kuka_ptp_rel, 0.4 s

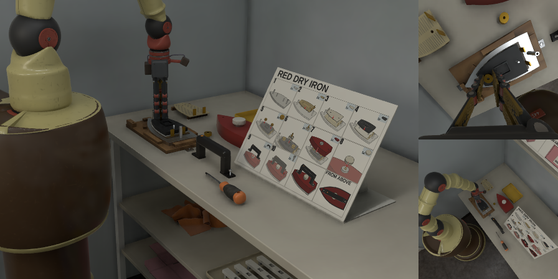R joints -5 7 43 106 0 23 -138, 460 35 71, 0 0 -100, -60 -80 0, 22. Torso joints 252. Base. Camera -667 -1412 701, 63 68 -37, 74 -68 1

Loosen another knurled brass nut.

PTP_REL {A1 -0.13, A2 -0.16, A3 0.07, A4 0.14, A5 -0.11, A6 -0.29, A7 -1.05}
GRIP(36.9)
